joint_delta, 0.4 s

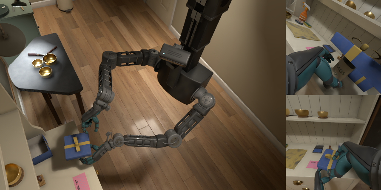R joints 102 27 -84 79 -117 73 -85, 709 -68 284, 26 44 -86, 87 -50 1, 21, tips 15 21 124, 15 72 126, 6 43 74, -10 40 66. L joints 54 4 -52 61 -6 -35 127, 787 -63 88, 56 -76 -34, -81 -59 0, 75, tips 15 -1 125, 21 -91 126, 4 -91 126, -13 -92 122. Torso joints 377. Base. Camera 925 429 1379, -45 -36 -82, -72 69 9

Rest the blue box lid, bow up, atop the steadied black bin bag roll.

R513512507542509528521501t500500500i500500500m500500500r500500500 L415659511737547441486507t500503500i500495500m500495500r500496500 B500500500
